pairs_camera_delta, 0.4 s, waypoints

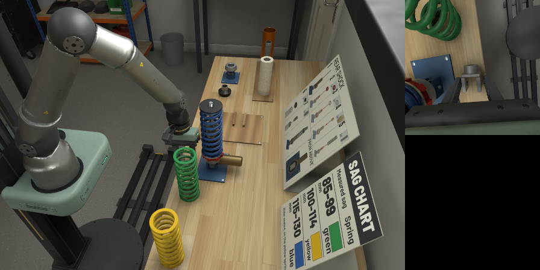R -56 86 1058, 13 85 51, -95 -5 32, 45. Camera 800, -4 -73 -68

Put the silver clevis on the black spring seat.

position x=+0 y=-5 z=-2 rotation rx=-0.5 ry=+1.7 rz=+0.4 grip=-26
